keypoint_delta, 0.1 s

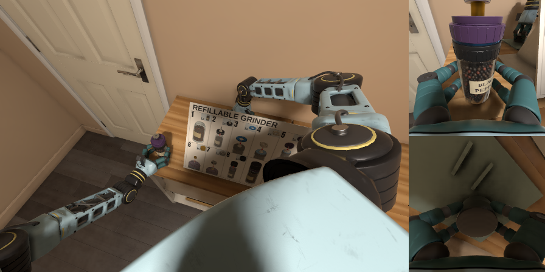R 178 653 518, 0 100 0, -92 0 -38, 38, tips 19 -27 112, 19 27 114, -19 29 114, -19 -29 114. L -190 625 336, 44 17 88, 89 0 -45, 49, tips 18 32 131, 19 -33 131, -19 -34 131, -19 33 131. Base. Head -35 57. Camera 1554, 0 84 54, 100 0 0

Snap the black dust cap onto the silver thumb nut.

R493469501487501493514501505t500518491i500472481m500469478r500531479 L500502500487499506513499493t500468490i498550474m498551474r498450471 B500500500 E501500
